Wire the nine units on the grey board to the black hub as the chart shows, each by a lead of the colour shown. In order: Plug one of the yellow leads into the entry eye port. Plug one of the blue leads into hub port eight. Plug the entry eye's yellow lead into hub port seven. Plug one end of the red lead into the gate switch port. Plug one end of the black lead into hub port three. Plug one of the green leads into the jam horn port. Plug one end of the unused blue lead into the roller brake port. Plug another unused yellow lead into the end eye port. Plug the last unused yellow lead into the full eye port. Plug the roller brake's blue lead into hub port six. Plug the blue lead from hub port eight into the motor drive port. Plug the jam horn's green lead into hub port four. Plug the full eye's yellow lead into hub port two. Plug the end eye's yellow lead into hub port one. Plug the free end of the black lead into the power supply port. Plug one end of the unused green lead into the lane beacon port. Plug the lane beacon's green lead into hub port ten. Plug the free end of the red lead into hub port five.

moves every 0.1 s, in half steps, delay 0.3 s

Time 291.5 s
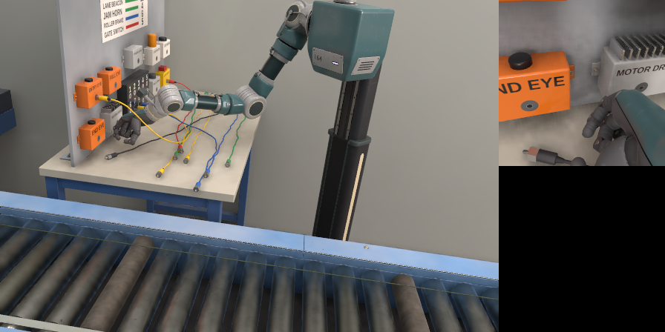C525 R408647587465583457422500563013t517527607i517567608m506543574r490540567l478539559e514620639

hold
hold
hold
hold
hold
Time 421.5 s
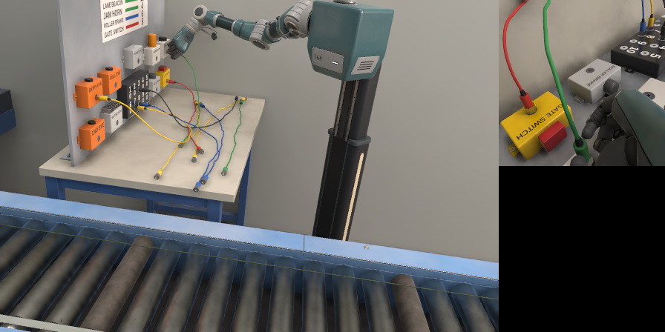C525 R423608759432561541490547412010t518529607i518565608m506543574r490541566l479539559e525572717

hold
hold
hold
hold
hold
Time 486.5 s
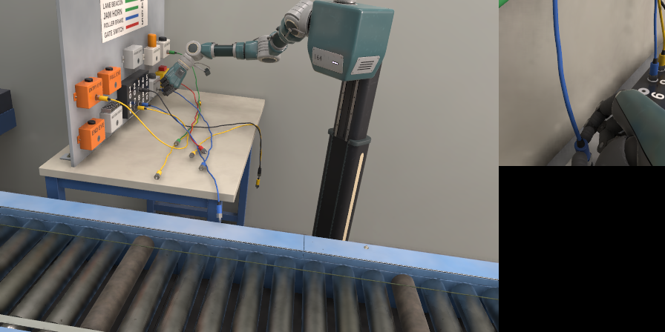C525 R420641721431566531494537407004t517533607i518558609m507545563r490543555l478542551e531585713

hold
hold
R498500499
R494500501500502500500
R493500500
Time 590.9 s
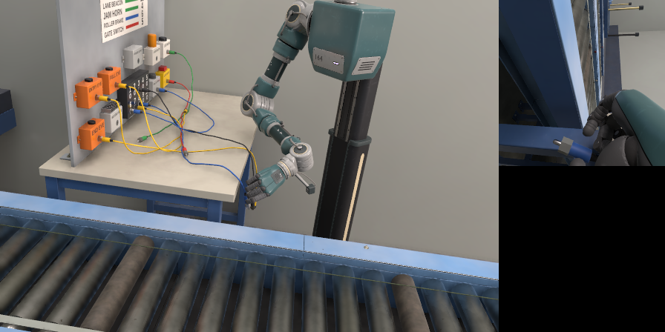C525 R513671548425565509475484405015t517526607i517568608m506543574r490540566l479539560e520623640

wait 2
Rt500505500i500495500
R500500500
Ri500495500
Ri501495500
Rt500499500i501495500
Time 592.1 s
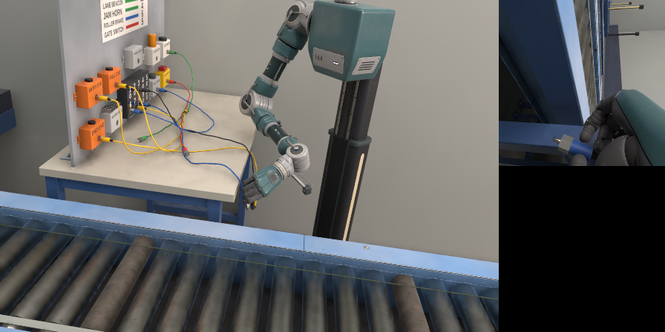C525 R511672549425565509475483405008t517528607i519559608m506543574r490540566l479539560e519623640

Rt501504499i501497498m500500499l500500499
Rt501510496i502494495m500500497r500500497l500500497
Rt501512495i502492494l501500497
Rm500500497r500500497
Rt500509495i500487492m500500497r500500497l501501498
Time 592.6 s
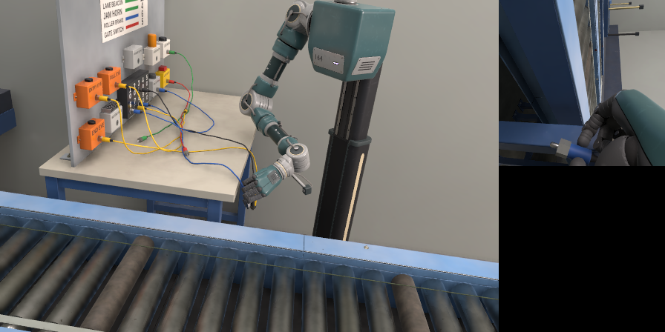C525 R511672549425565509475483405005t518528607i519553608m506543574r490540566l479539559e519623640

Rt501510494i496486491m500500497l501500498
Ri497485490m500500497r500500497l500500498
Rt502509494i502486491m500500497r500500497l500500498
Rt501506496i502489494m500500497l500500498
Rt500504496i501490494m500500497r500501497l500501498
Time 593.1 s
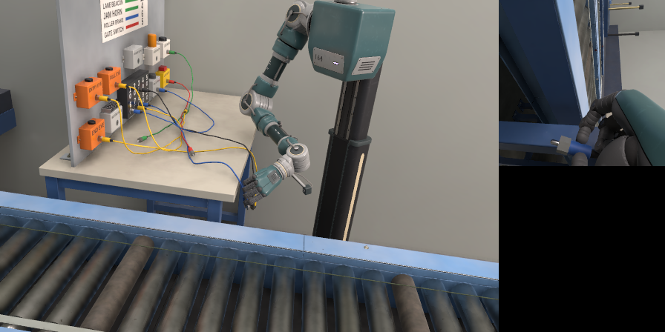C525 R511672548425565509475483405002t518532607i518556609m506543569r490540561l479540555e519623640

Rt500502497i501491495m500500497l500501498
Rm500501498
Rm500501498r500501499l500501499
Rm500501499l500501499
hold
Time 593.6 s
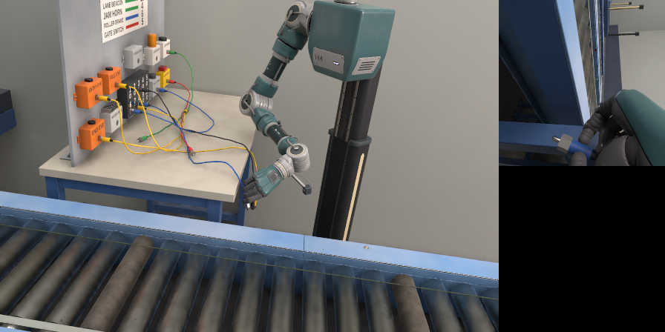C525 R511672548425565509475483405003t518532607i518556609m506544564r490541557l478541552e519623640

Rr499501499
hold
hold
hold
hold
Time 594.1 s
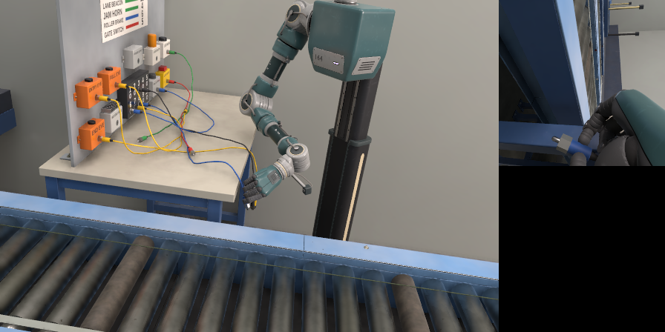C525 R511672548425565509475483405004t518532607i518555609m506545563r490542556l478542551e519623640

R513484500t500505497i502490494r500501500e495498496
R524464498t500510495i503486491m500500501r500501501l501500501
R535432494t501513492i504483487
R539410495498506496500t501513492i504482487
R530394493493518492500m500500499r500500499l500500499e514506475
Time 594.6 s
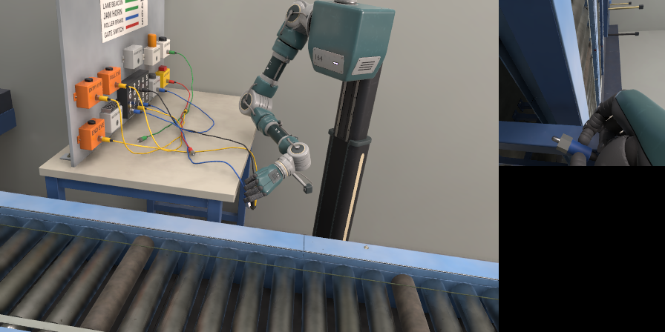C525 R513668548425565509475483405003t518532607i518556609m506545563r490543556l478542551e519623640

R516390495487528490500t501516489i505479484e519506465
R498388499486534489500t501520487i505477481e518504461
R486390505486536489500t502523485i506475478e521502463
R466396515484536491500t502525482i507473475e531506473
R452408524486536492500t503528479i508471472e541512486
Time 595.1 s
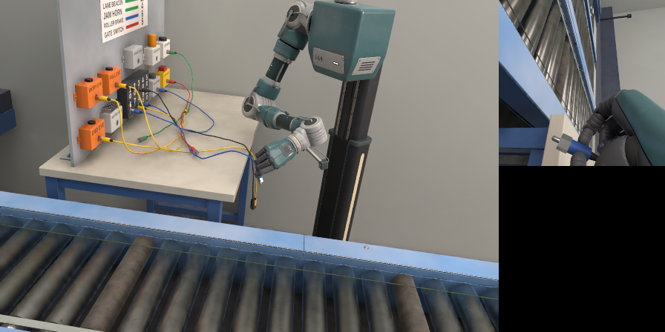C525 R519642548432571515458479412003t518532607i518556609m506545563r490543556l478542551e523624634

R436426534486536495500t503528478i508470470e533510493
R428438538485538496500e528508493
R424452540487538497500e522504494
R426462541487538497500
R427472540487536500500
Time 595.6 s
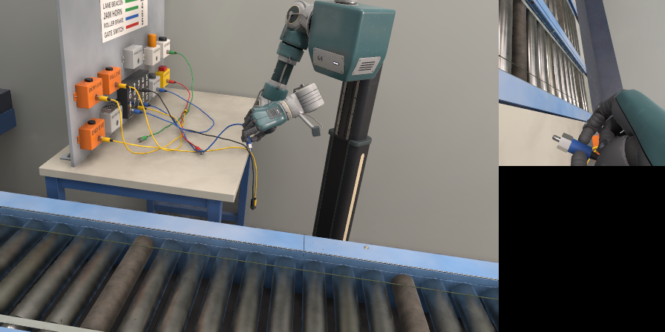C525 R506620555444579525430472434002t518534607i518557610m506545563r490543556l478542551e531626630

R430476539486536502500
R432482539486538502500t503523483i508470473m500501499r500501499
R435486539486538502500t502519486i507473477m500501498r500501498l500501499
R440490540485536503500t501515489i506476481
R444494538486536505500t500512491i505478484e483496499
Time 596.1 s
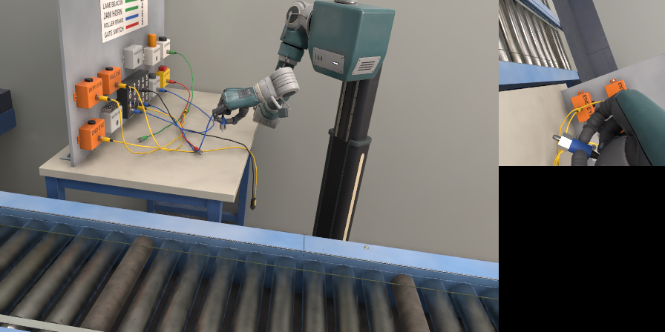C525 R487613566456584532413467464002t518534607i518557610m506545562r490543556l478542551e530625629

R447500540486538505500t500511492i505480485m500500501e484496501
R448502538485538506500r500500501l500499501e487496500
R452506539485536506500i504481486
R455508539485536506500
R458512538485536506500
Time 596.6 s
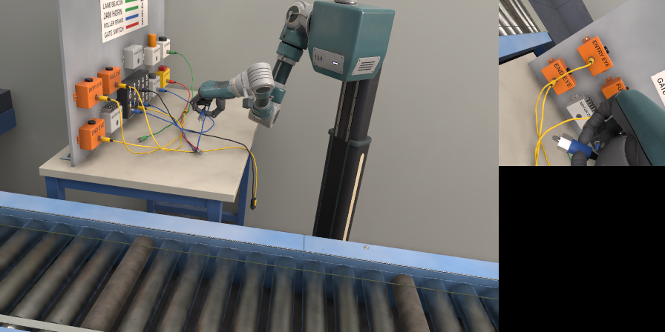C525 R471612576464587533407462500003t518533607i518556609m506546561r490543555l478543550e527624628

R461514538484536508500
R464516538484534508500
R465518539484534508500
R468522539482534507500
R469524537482536507500e498500499
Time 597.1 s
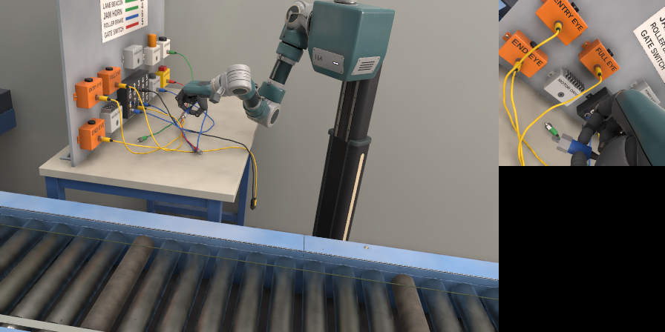C525 R460616586470590531415460534003t518533607i519556610m506546562r490543555l477542551e526624628

R472524537481534508500e496500499
R472524537483534509500e500500497
R472526537483534509500e500498493
R472526534481534508500
R471524531481534508500
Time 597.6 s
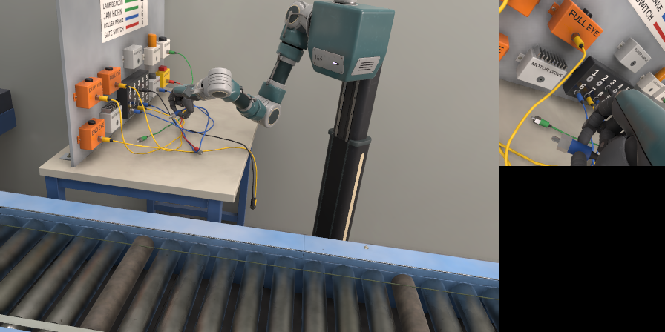C525 R451622596473593524433463565003t518533607i519556610m506546562r490543555l477542551e527625628

R470524530481534508500
R468524526480532507500
R468524526478532509500
R466522525478532509500
R466520522478532509500
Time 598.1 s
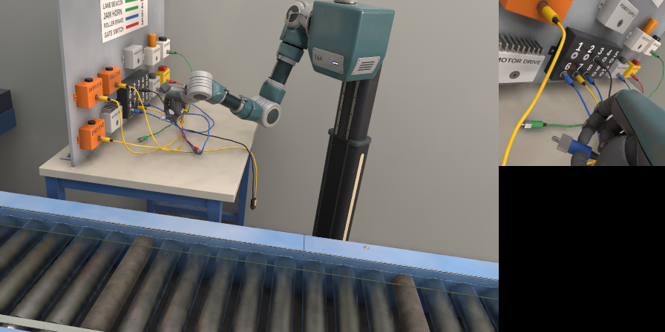C525 R443630604473595516459474587003t518533607i519556610m506546562r490543555l477542551e526623624

R464522518480532507500
R464520518480532507500
R462520516478532509500e466482489
R460518512478530509500t500513492i504479484m500499501l501500500e461482495
R453520512480528507500t500517489i505477481e458478493
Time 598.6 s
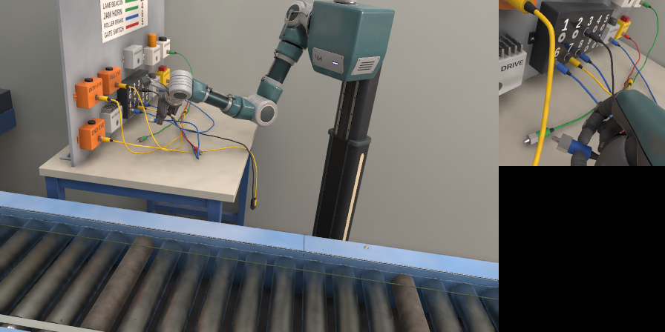C525 R432636609470595506487490599003t518533607i519556610m506546562r490543555l477542551e521620618

R450520510481522505500t501520487i506475478
R458516506489514504500t500517489i505477481
R470510503t503523484i506475480
R482506501
R489502502t502519488i505478485m500501499r500501499l500500499
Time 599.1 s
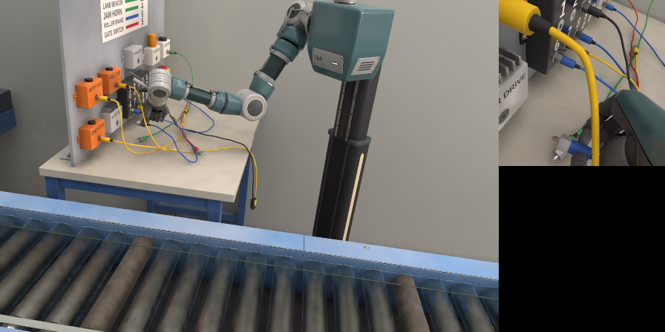C525 R420641612465594497509507599003t518533607i518556609m506545563r490543556l478542551e511615616

Rt501516490i504481487
hold
Rr500499500l500500501
hold
R498498499
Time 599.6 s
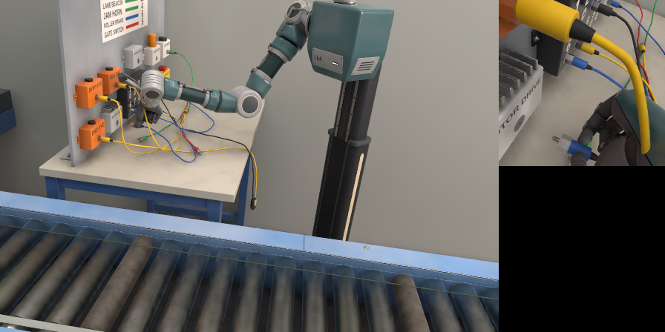C525 R417642612464593497510507599003t518533608i519556610m506546562r490544555l478542550e509613616

R484498501501500498500
R469494501504502495500
R460494502505502494500
R462494504505502494500
R478494503
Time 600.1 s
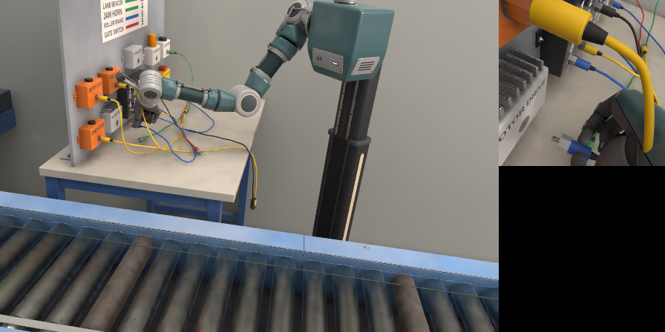C525 R413642612466594498510506599003t518533608i519556610m506546562r490543555l478542551e505611615

Rm500499501r499500500l501500500
hold
hold
hold
R497498500
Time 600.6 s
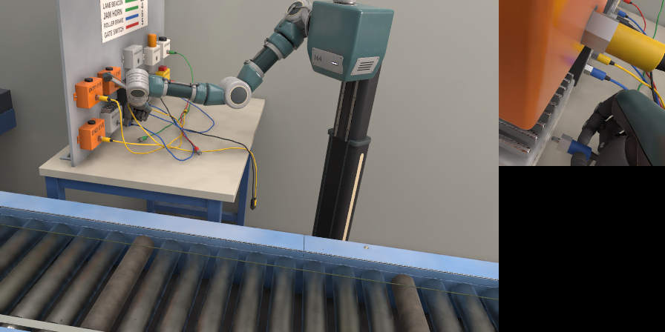C525 R408642613469595501511503599003t518533608i519556610m506545562r490543555l478542551e499605615

R493498500499500502500
R492498501
R494500501t502518489i505479485
R490498500t502521486i505477482
R487498500t503524484i506474479
